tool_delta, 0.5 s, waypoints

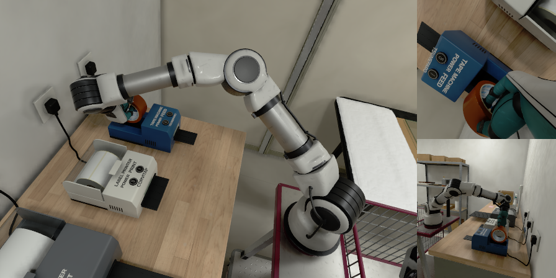R -185 579 665, 20 20 96, -4 98 -20, 8, tips 15 32 124, 22 56 124, 2 53 125, -12 60 120. Camera 1620, 10 74 67, 99 -13 0

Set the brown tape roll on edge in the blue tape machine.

R505537504503500500492t500534484i498484493m502488493r500496499
